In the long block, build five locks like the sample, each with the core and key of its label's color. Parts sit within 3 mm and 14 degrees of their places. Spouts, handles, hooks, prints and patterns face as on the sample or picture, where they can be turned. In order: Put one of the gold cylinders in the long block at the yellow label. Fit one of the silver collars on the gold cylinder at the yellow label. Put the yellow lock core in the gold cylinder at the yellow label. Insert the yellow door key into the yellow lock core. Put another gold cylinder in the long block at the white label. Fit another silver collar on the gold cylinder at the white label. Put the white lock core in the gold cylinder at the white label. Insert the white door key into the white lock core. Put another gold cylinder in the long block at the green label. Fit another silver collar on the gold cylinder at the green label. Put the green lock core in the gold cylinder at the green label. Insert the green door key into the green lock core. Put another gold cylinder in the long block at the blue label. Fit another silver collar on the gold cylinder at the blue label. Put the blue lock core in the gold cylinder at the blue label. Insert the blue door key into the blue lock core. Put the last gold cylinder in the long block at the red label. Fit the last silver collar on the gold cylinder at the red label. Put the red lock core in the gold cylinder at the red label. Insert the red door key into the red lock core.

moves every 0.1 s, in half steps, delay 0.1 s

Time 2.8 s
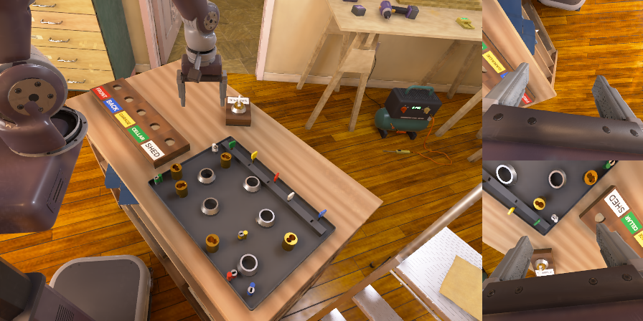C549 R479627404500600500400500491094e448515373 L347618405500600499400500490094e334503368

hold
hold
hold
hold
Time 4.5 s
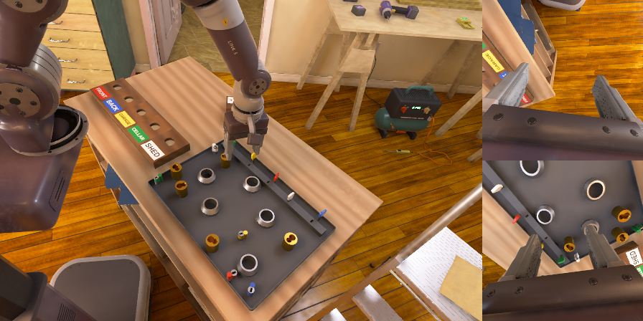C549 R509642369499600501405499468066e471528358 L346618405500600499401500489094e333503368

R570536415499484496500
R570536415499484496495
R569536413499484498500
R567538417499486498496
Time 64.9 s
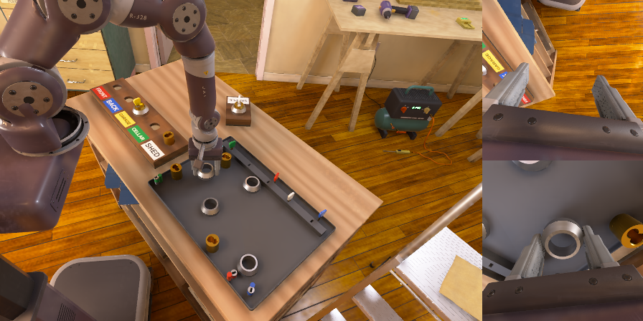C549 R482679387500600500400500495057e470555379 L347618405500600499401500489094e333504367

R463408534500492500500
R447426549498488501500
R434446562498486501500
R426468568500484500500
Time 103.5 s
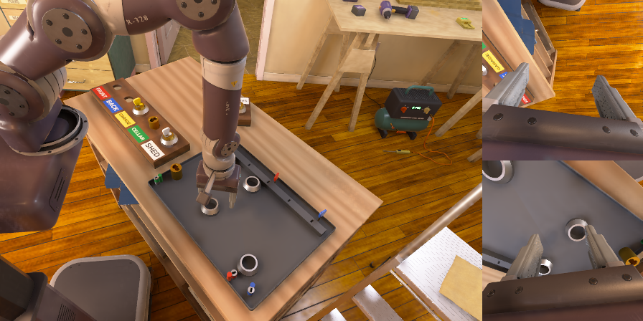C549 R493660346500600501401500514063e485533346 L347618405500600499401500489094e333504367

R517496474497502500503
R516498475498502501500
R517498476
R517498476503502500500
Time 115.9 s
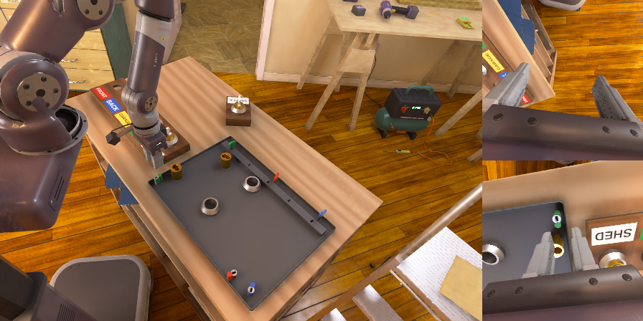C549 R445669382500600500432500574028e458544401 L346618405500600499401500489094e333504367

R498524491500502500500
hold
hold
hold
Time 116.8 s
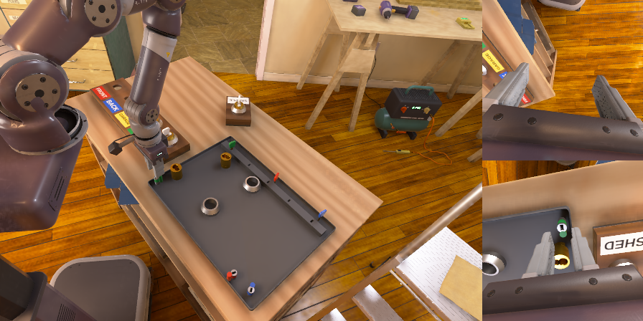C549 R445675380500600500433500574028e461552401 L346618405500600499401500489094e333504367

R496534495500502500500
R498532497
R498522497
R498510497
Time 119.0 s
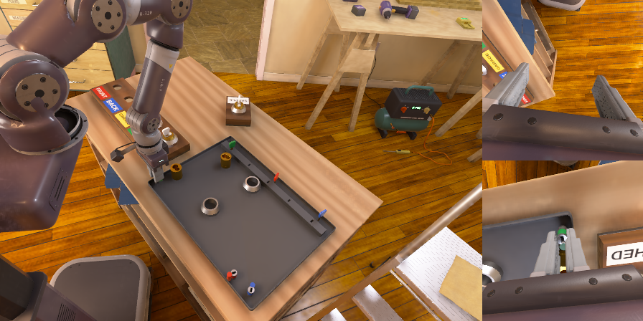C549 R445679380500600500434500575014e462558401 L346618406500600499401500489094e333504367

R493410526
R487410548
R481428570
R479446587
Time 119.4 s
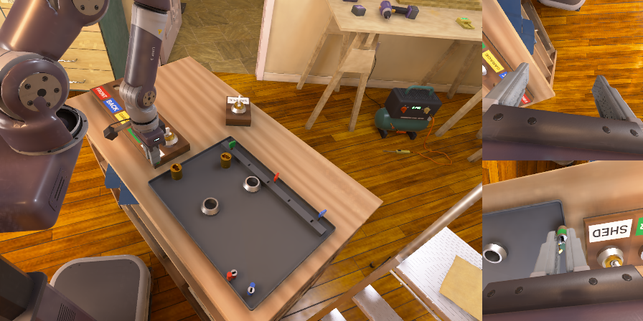C549 R444662385500600500434500575014e453537401 L346618405500600499401500489094e333504367

R477468597
R477482604
R476492605
R477498604
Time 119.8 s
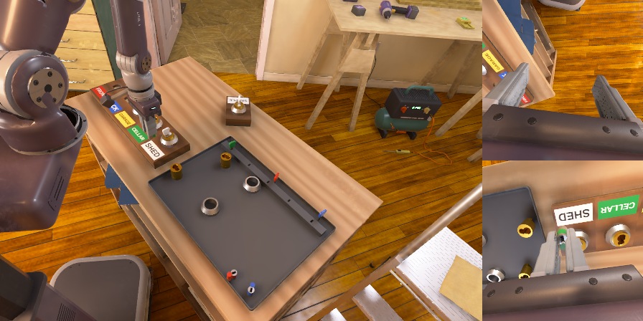C549 R439654405500600499434500575014e438527404 L346618405500600499401500489094e333504367

R478506598
R477512591
R480524582
R483534566
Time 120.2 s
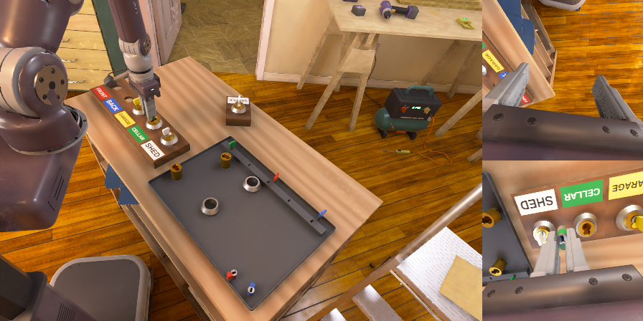C549 R435656425500600499434501575014e431531409 L346618405500600499401500489094e333504367

R488536543
R493532521
R498518504
hold
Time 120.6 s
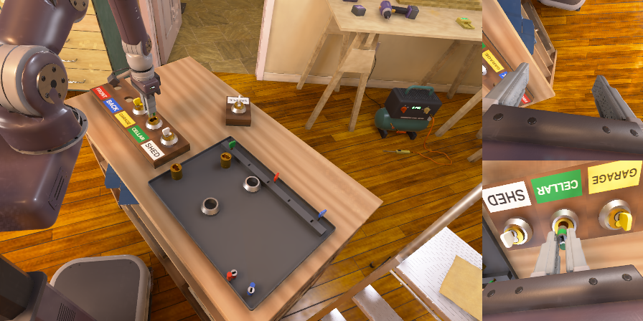C549 R433663436500600499434500575014e428539414 L346618406500600499401500489094e333504367

R499498498
hold
hold
R499502498
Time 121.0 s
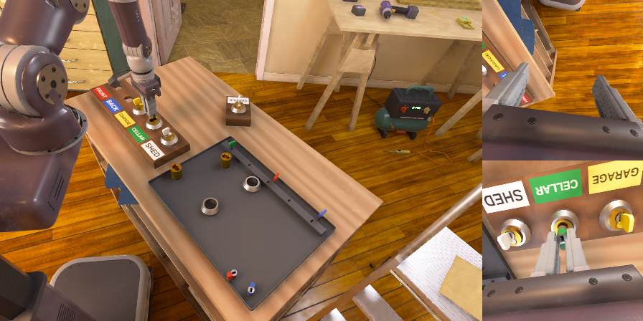C549 R433664436500600500434500575014e428540414 L346618405500600499401500489094e333504367

R499506498
R499508498
R499506498
R499508498
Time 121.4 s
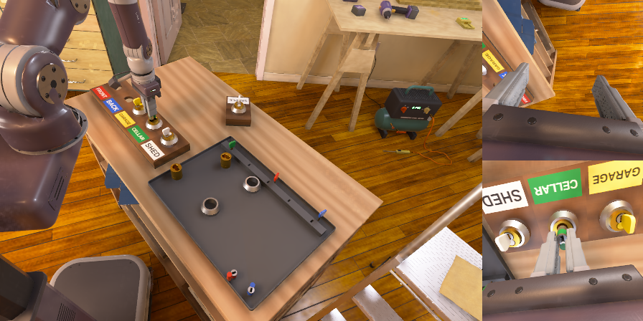C549 R433665436500600500434500575014e428541415 L346618405500600499401500489094e333504367

R499508498
R499508498
R499506498
R499508498
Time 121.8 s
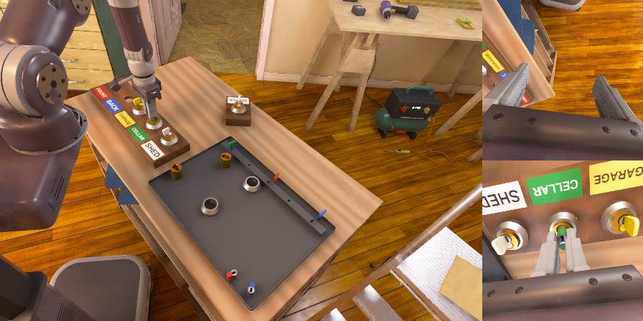C549 R433667436500600500434500575014e429543415 L346618405500600499401500489094e333504367

R499508498
R499508498
R499508498
R499508498
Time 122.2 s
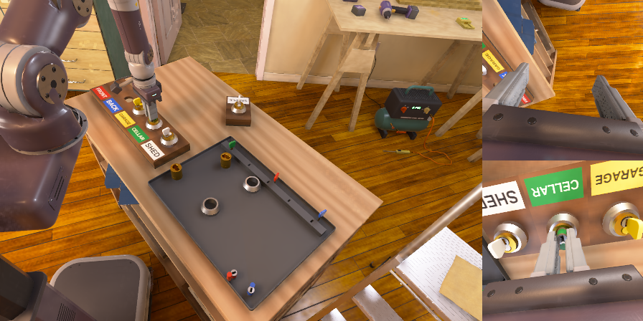C549 R433670436500600500434500575014e429545416 L346618405500600499401500489094e333504367

R499508498
R499506498
R499506498
hold
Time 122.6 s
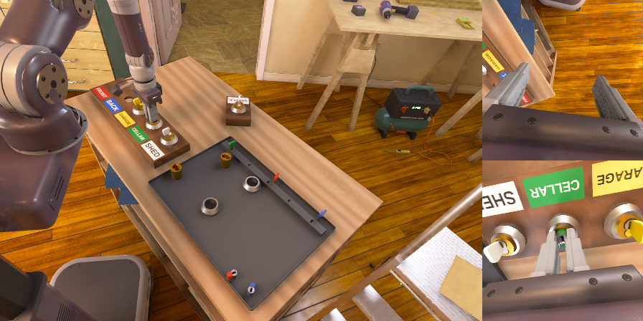C549 R433672436500600500434500575014e429547417 L346618405500600499401500489094e333504367

hold
hold
R499498498500502500511
hold
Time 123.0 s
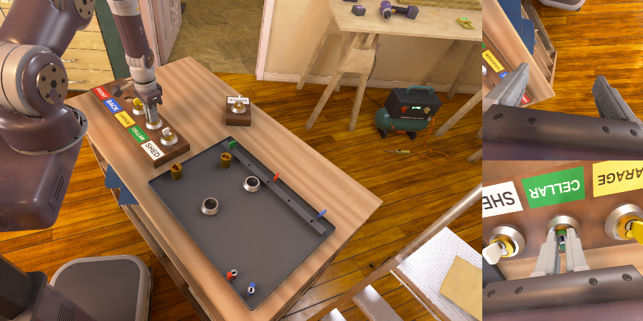C549 R433672436500600500434500575014e429548417 L346618405500600499401500489094e333504367

hold
hold
R500490497
R500476497
R512460493
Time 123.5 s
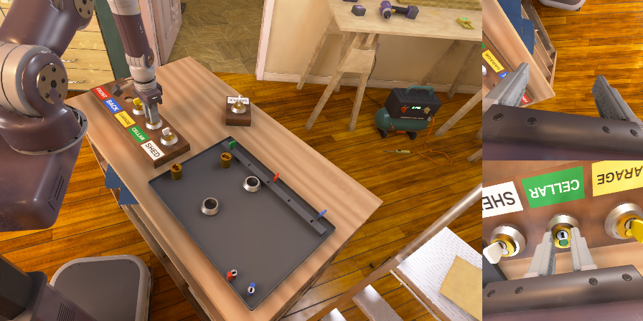C549 R433671436500600500435500576025e429547417 L346618405500600499401500489094e333504367

R539446485
R568448477
R589464471
R601480467499498498497
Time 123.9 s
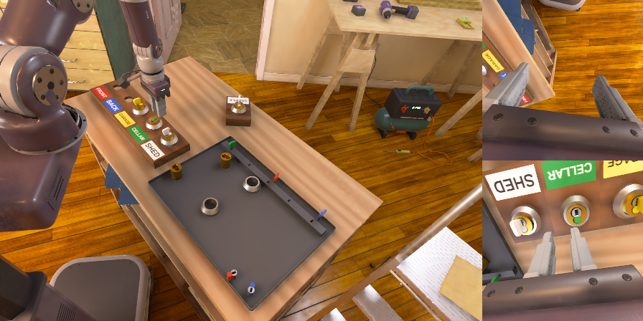C549 R443662433499600500435500576025e435539412 L346618405500600499401500489094e333504367

R605490466
R607494467
R605498466
R607498465
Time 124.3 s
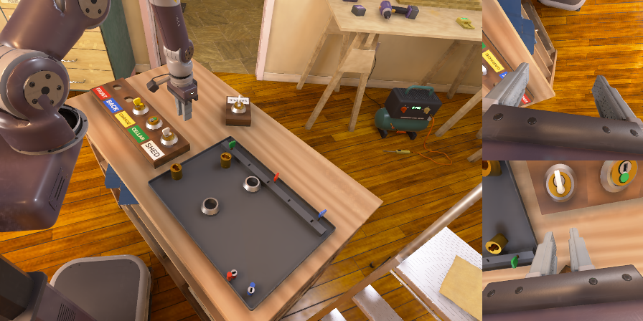C549 R465660426499600500434500575022e450537405 L346618405500600499401500489094e333504367

R607498465
R605502466500500497497
R598508466
R589516471
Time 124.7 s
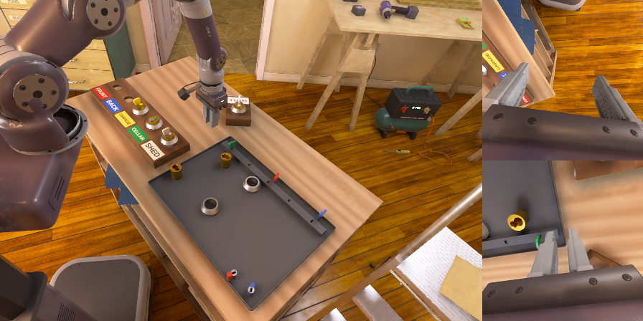C549 R487660420500600500434500575019e464540397 L346618405500600499401500489094e333504367

R576530474
R555538480
R531538488
R512526496
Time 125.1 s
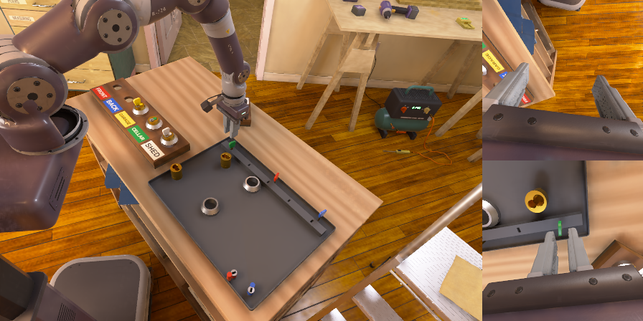C549 R501667415500600500434500575019e473548392 L347618405500600499401500489094e333504367

R503512498
hold
hold
hold
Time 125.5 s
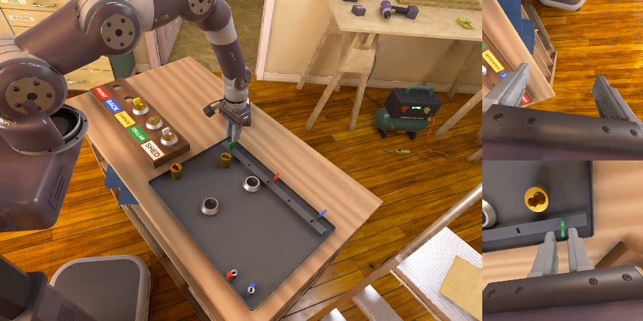C549 R502670415500600500434500575019e474552392 L346618405500600499401500489094e333504367

R499508498
R499518498
R499530498
R498536497
R498532497
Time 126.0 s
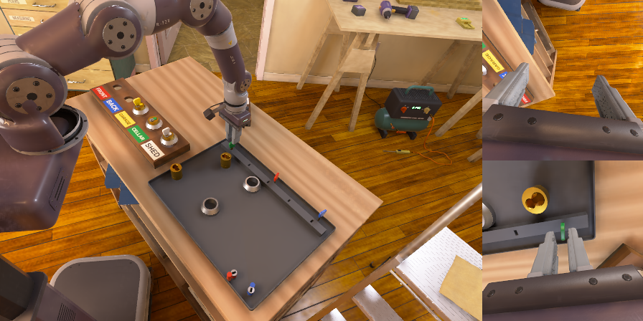C549 R503672415500600500434501575019e475556393 L346618405500600499401500489094e333504367

R498524497
R499512498
hold
hold
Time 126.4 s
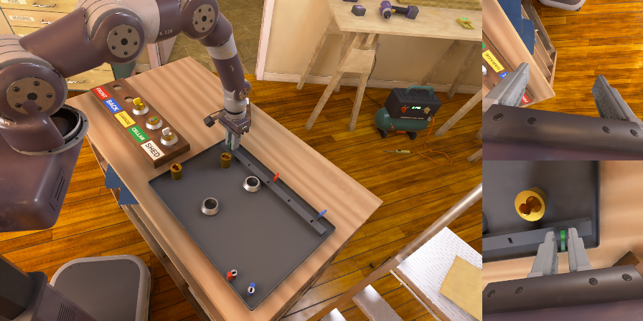C549 R502679415500600500434501575019e475561393 L346618405500600499401500489094e333504367

R498498497500500500481
hold
hold
hold
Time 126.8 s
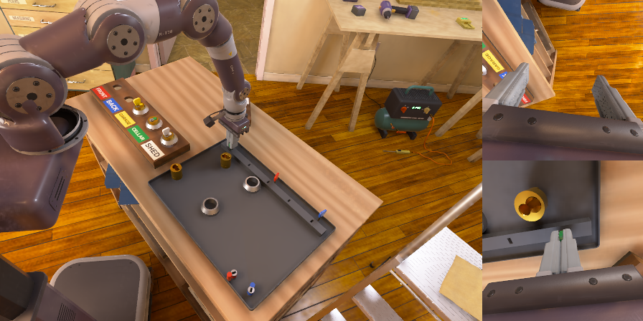C549 R502679415500600500434500575005e475561393 L346618405500600499401500489094e333504367

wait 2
R499488498
R499478498
R499468498
R498464497
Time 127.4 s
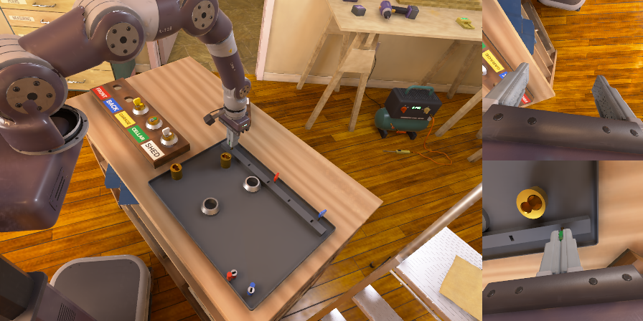C549 R502677415500600500434500575005e475559393 L346618405500600499401500489094e333504367

R496446498
R487428500
R469414506
R447414513
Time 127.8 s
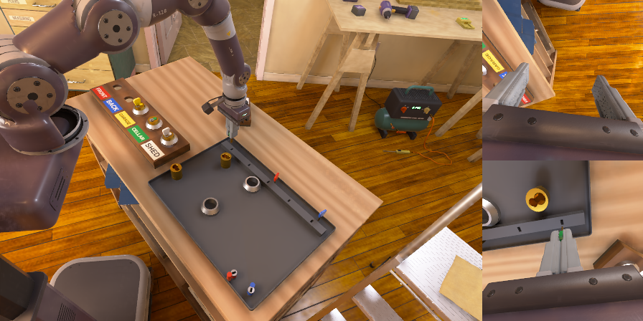C549 R501665415501600500434501575005e473550392 L347618405500600499401500489094e333504367

R422430520
R404450527
R395472528
R389486531
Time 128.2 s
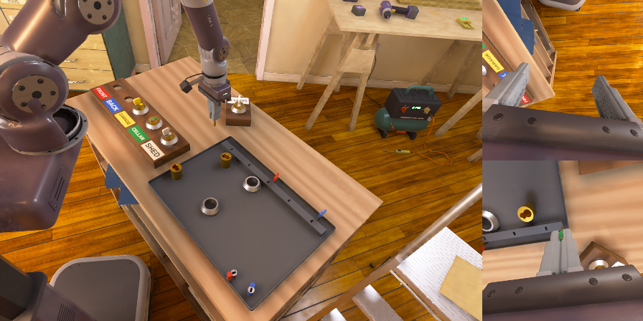C549 R484652420501600500434501575005e463535395 L346618405500600499401500489094e333504367

R391494529
R389498531
R388498529
R388500529
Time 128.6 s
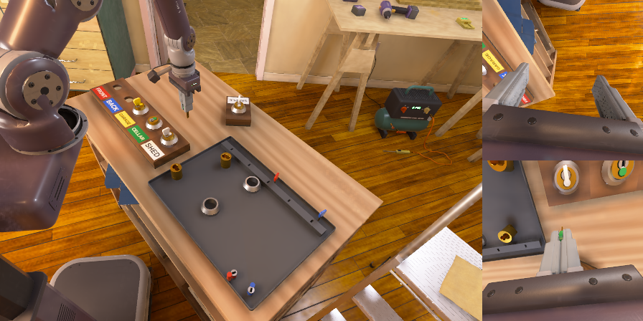C549 R462651427501600499434501575005e449530401 L346618405500600499401500489094e333504367

R394504530
R398512526
R410524522
R425534518
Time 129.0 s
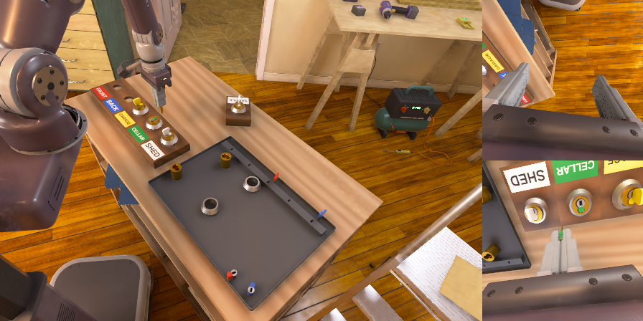C549 R443652432501600499434501575005e434530407 L346618405500600499401500489094e333504367

R451538513
R475534507e488528524 Le499500498
R491520502
hold
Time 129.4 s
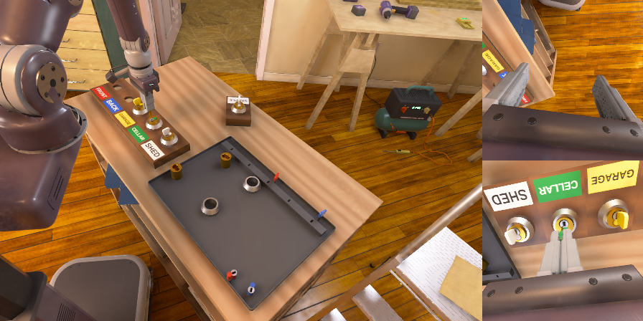C549 R432660435500600499434501575005e428536412 L346618405500600499401500489094e333504367

hold
hold
hold
R497502500
R497506500
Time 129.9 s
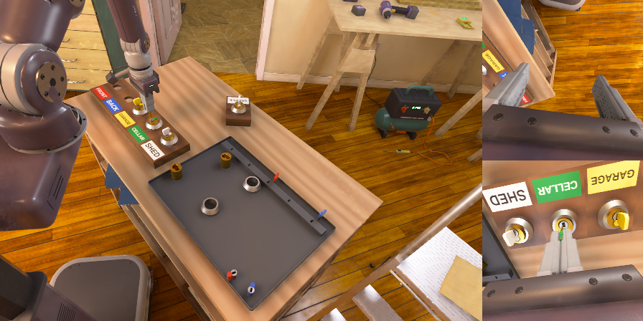C549 R432661435500600500434500575005e428537413 L346618405500600499401500489094e333504367

R499508498501500502500
R499510498
R499510498
R499508498
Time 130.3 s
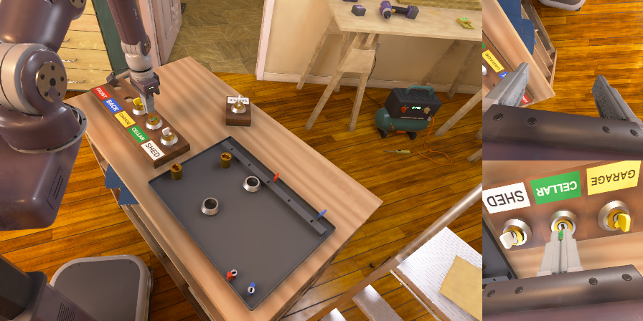C549 R432663435499600500434500575005e428539414 L346618405500600499401500489094e333504367

R499508498
R499508498
R499510498
R499512498
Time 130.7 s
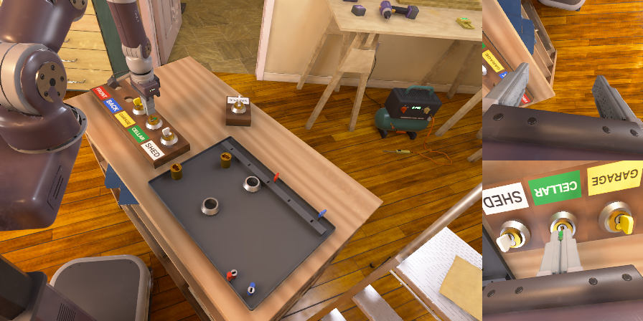C549 R432665436500600500434500575005e428541415 L346618405500600499401500489094e333504367

R498512497
R498512497
R499514498
R499516498
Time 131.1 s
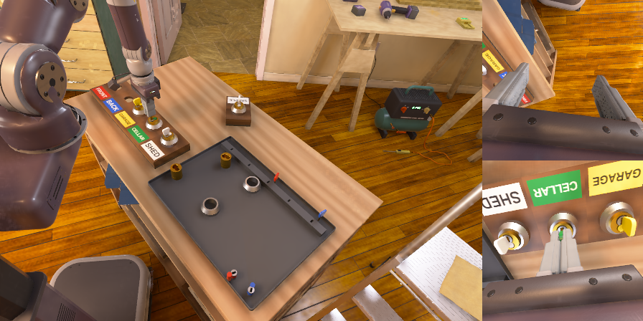C549 R432666436500600500434500575005e428542415 L346618405500600499401500489094e333504367

R498514497
R498514497
R499514498
R499514498
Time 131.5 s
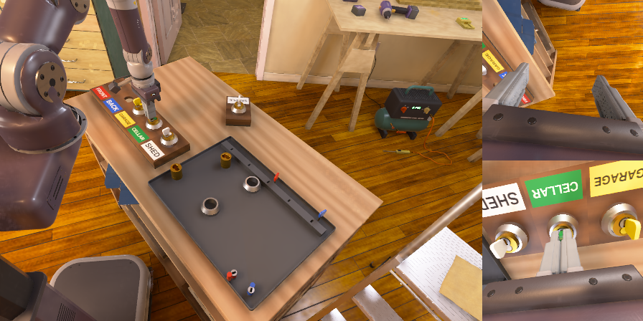C549 R432669436500600500434500575005e428545416 L346618405500600499401500489094e333504367

R498514497
R498516497
R500512497
R500508497
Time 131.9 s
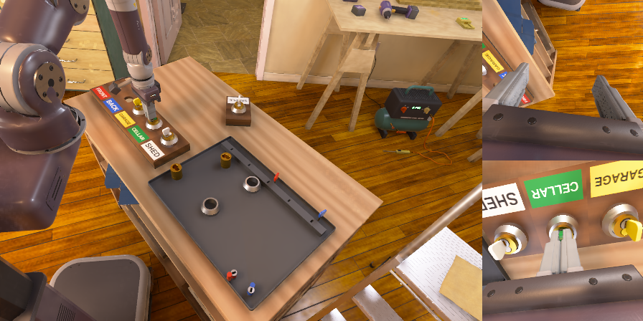C549 R432669436500600500434500575005e428545416 L346618405500600499401500489094e333504367

R500502497
hold
R498500497
hold
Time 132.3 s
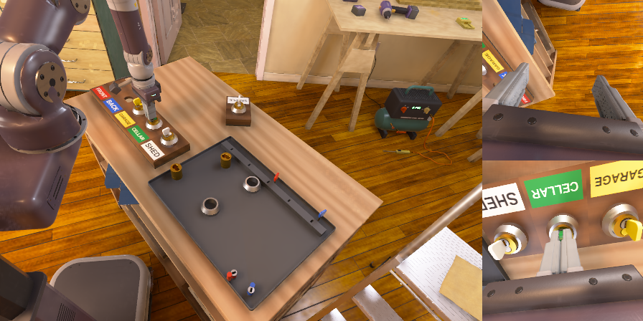C549 R432669436499600500434500575005e428545416 L346618406500600499401500489094e333504367

hold
R499500498500500500511
hold
hold
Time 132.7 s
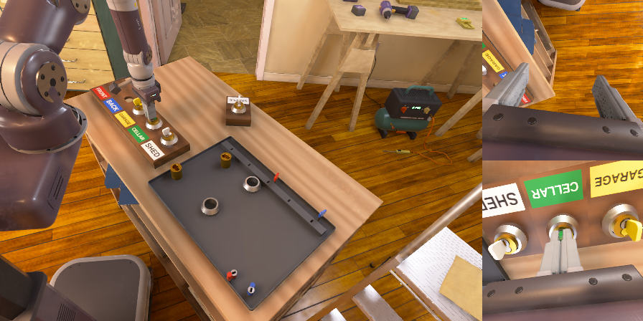C549 R432669436500600500434500575010e428545416 L346618405500600499401500489094e333504367

hold
R499498496
R499488496
R499474498500500500504
